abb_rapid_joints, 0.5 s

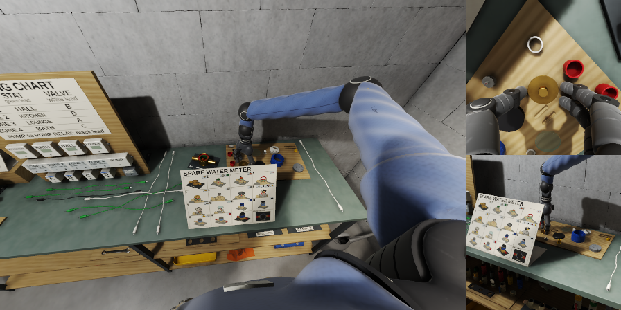R joints 85 41 -110 92 -67 -5 115, 783 -284 34, 0 0 -100, 90 44 0, 61, tips 0 -43 177, 15 41 178, -15 41 178. Torso joints 831. Base. Head -16 46. Camera 136 -29 827, 66 -19 -72, -28 -96 0
MoveAbsJ [85.0,40.5,-109.7,91.7,-67.2,-4.8,114.7], vmax, fine, tool0;
g_MoveTo 61.4;
Set_thumb [0.0,-42.6,176.9];
Set_index [15.2,41.2,178.2];
Set_middle [-15.2,41.4,178.1];
Set_torso [831.1];
Set_base [0.0,0.0,0.0];
Set_head [-16.0,46.0];

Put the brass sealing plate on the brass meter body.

MoveAbsJ [84.8,40.5,-109.7,91.5,-66.9,-5.0,114.6], vmax, fine, tool0;
g_MoveTo 39.9;
Set_thumb [0.0,-30.6,176.9];
Set_index [15.2,29.1,178.2];
Set_middle [-15.2,29.4,178.1];
Set_head [-15.9,46.0];
